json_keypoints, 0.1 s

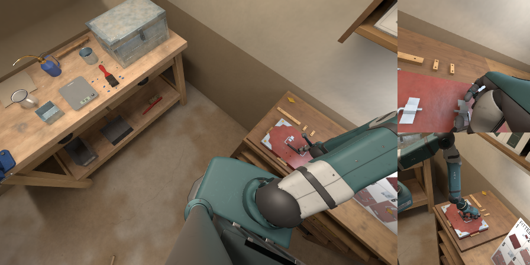R 446 -241 58, 10 18 -98, 63 -77 -8, 20, tips 17 22 107, 17 70 108, 7 44 67. Camera -9 195 907, 33 15 -93, 41 -91 0
{"arm": {"points": [434.5, -262.6, 175.5, 433.4, -225.3, 59.7, 458.5, -256.2, 56.4], "thumb": [16.6, 21.9, 106.6], "index": [17.3, 69.7, 108.3], "middle": [6.5, 44.0, 66.6]}}

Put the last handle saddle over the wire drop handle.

{"arm": {"points": [434.5, -261.9, 172.0, 434.4, -226.1, 56.0, 457.4, -254.5, 53.0], "thumb": [16.5, 23.4, 105.7], "index": [17.9, 65.5, 106.8], "middle": [6.5, 44.0, 67.1]}}
